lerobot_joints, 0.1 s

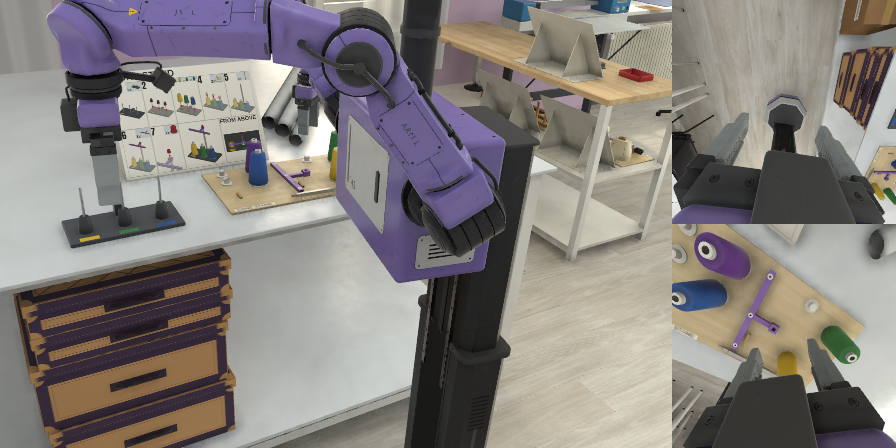R joints 147 42 -96 96 65 -66 -70, 29 -709 1027, 2 0 -100, -61 -79 -1, 64. L joints 151 -4 19 63 28 -107 53, 555 114 1288, 0 0 -100, 0 -100 0, 94. Torso joints 824. Base. Camera 532 1013 1689, -29 -83 -48, -95 31 4
{"right_j1.pos": 147.0, "right_j2.pos": 41.5, "right_j3.pos": -95.6, "right_j4.pos": 95.8, "right_j5.pos": 65.3, "right_j6.pos": -66.1, "right_j7.pos": -70.3, "right_grip.pos": 68, "left_j1.pos": 150.6, "left_j2.pos": -3.8, "left_j3.pos": 18.8, "left_j4.pos": 62.7, "left_j5.pos": 28.2, "left_j6.pos": -107.1, "left_j7.pos": 52.5, "left_grip.pos": 100, "t1.pos": 824.0, "forward.pos": 0.0, "left.pos": 0.0, "turn_left.pos": 0.0}

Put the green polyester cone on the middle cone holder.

{"right_j1.pos": 151.0, "right_j2.pos": 51.4, "right_j3.pos": -103.1, "right_j4.pos": 85.3, "right_j5.pos": 66.6, "right_j6.pos": -69.7, "right_j7.pos": -71.2, "right_grip.pos": 68, "left_j1.pos": 150.6, "left_j2.pos": -3.8, "left_j3.pos": 18.8, "left_j4.pos": 62.6, "left_j5.pos": 28.2, "left_j6.pos": -107.3, "left_j7.pos": 52.6, "left_grip.pos": 100, "t1.pos": 823.2, "forward.pos": 0.0, "left.pos": 0.0, "turn_left.pos": 0.0}
